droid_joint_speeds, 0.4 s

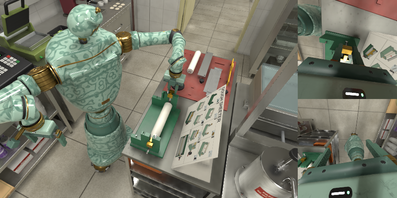R joints 121 77 -86 121 -126 142 -137, 360 -359 1140, 0 0 -100, -77 -64 0, 110. L joints 98 63 -83 115 133 -117 -153, 436 291 1030, 1 -2 -100, 91 41 0, 30. Torso joints 320. Base. Camera 866 -313 1780, -48 46 -75, 68 73 1

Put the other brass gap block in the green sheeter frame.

[0.00, 0.00, 0.00, 0.00, 0.00, 0.00, 0.00, 0.00, -0.16, -0.02, -0.02, 0.01, -0.20, 0.10, -0.03, 0.82, 0.000, 0.000, 0.000, 0.000]
